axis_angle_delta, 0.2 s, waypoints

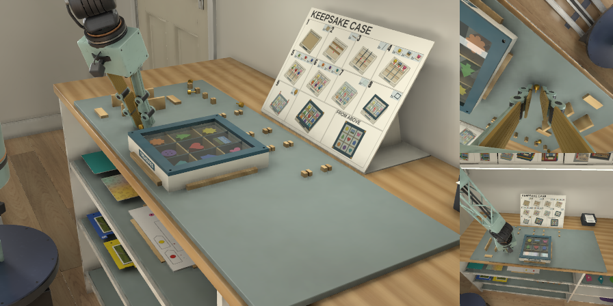R 36 -621 41, 37 -6 -93, 17 99 0, 21. Base. Camera -1074 -1293 546, 84 33 -43, 37 -93 0

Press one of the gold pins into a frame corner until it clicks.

position: -0.6 0.1 0.0; rotation: -0.14 -0.99 0.00 12.1
base: 0.0 0.0 0.0
